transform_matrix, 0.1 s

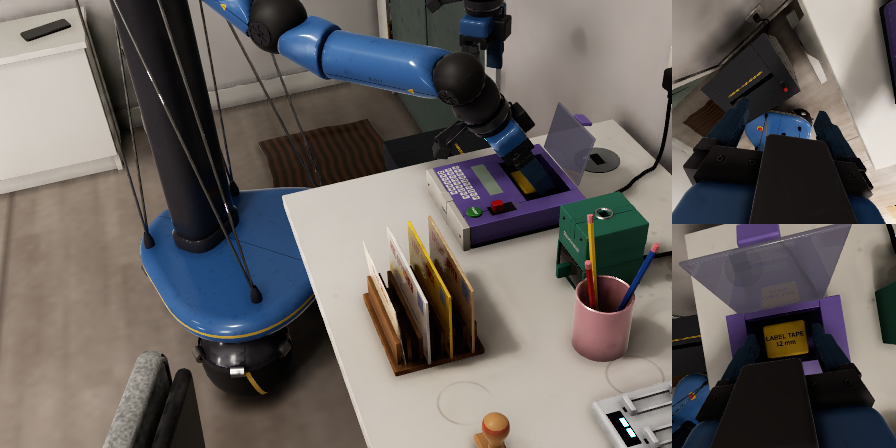R 789 -157 799, 38 37 -85, 71 -71 0, 77. L 621 47 833, 0 0 -100, 0 -100 0, 94. Camera 1161 -1223 1577, -46 64 -61, 85 51 -10
right matrix: 0.599 0.707 0.377 0.789 0.600 -0.708 0.374 -0.157 0.531 0.002 -0.848 0.799; gripper: 0.077
left matrix: 1.000 0.000 -0.001 0.621 0.000 -1.000 0.000 0.047 -0.001 0.000 -1.000 0.833; gripper: 0.094

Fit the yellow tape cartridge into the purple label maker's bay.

right matrix: 0.599 0.707 0.376 0.786 0.600 -0.707 0.374 -0.161 0.530 0.001 -0.848 0.831; gripper: 0.080
left matrix: 1.000 0.000 0.000 0.621 0.000 -1.000 0.000 0.047 0.000 0.000 -1.000 0.833
